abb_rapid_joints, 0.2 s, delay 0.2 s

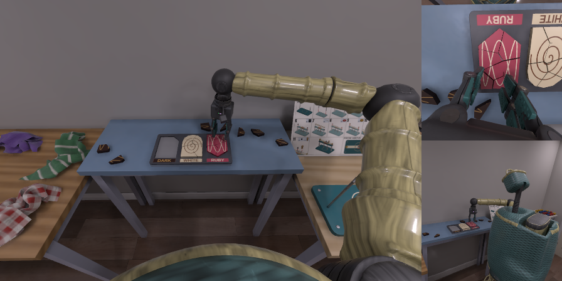R joints 97 55 86 115 -86 -89 -87, 670 -225 65, 0 0 -100, 55 84 1, 43. Torso joints 573. Head -16 44. Camera 129 -23 566, 69 -20 -69, -28 -96 0
MoveAbsJ [96.9,54.6,85.7,114.9,-85.9,-89.3,-86.6], vmax, fine, tool0;
g_MoveTo 42.8;
Set_torso [573.4];
Set_head [-16.1,43.7];

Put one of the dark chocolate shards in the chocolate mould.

MoveAbsJ [97.2,54.5,85.2,111.7,-85.9,-89.2,-43.5], vmax, fine, tool0;
